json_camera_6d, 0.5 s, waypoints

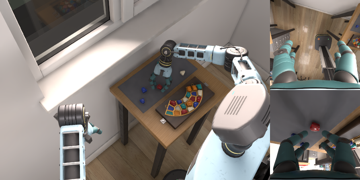R 122 -18 1535, -15 78 61, 94 30 -14, 35, tips 19 -26 131, 19 25 131, -19 25 131, -19 -25 131. L -175 179 1016, -2 49 87, 58 -71 41, 112, tips 19 66 131, 19 -66 131, -19 -66 131, -19 66 131. Base. Camera 1366, 2 -49 -87
{"right": {"position": [0.122, -0.018, 1.535], "rotation": [0.293, -0.550, 0.782, 0.944, 0.297, -0.144], "gripper": 0.035, "thumb": [0.019, -0.026, 0.131], "index": [0.019, 0.025, 0.131], "middle": [-0.019, 0.025, 0.131], "ring": [-0.019, -0.025, 0.131]}, "left": {"position": [-0.175, 0.179, 1.016], "rotation": [-0.815, -0.511, 0.273, 0.580, -0.706, 0.408], "gripper": 0.112, "thumb": [0.019, 0.066, 0.131], "index": [0.019, -0.066, 0.131], "middle": [-0.019, -0.066, 0.131], "ring": [-0.019, 0.066, 0.131]}, "base": [0.000, 0.000, 0.000]}

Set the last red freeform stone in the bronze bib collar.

{"right": {"position": [0.121, -0.010, 1.550], "rotation": [0.304, -0.549, 0.778, 0.941, 0.300, -0.155], "gripper": 0.030, "thumb": [0.019, -0.023, 0.130], "index": [0.019, 0.020, 0.130], "middle": [-0.019, 0.020, 0.130], "ring": [-0.019, -0.020, 0.130]}, "left": {"position": [-0.175, 0.179, 1.016], "rotation": [-0.815, -0.511, 0.273, 0.580, -0.706, 0.407], "gripper": 0.112, "thumb": [0.019, 0.066, 0.131], "index": [0.019, -0.066, 0.131], "middle": [-0.019, -0.066, 0.131], "ring": [-0.019, 0.066, 0.131]}, "base": [0.000, 0.000, 0.000]}
